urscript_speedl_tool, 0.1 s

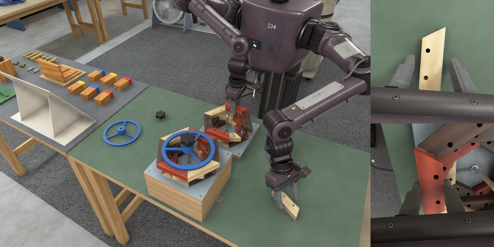R 179 730 935, 0 100 0, -52 0 -86, 32. L 296 796 507, 19 91 -36, -88 0 -47, 52. Base. Camera 822, -4 65 76, 100 5 0

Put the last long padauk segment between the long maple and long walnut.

speedl(in_tool([0.003, -0.002, 0.028, 0.00, 0.00, 0.00]), a=5) # right
rq_move(255) # right
speedl(in_tool([-0.007, -0.003, 0.010, 0.00, 0.00, 0.00]), a=5) # left
rq_move(135) # left
set_base([0.000, 0.000, 0.00])
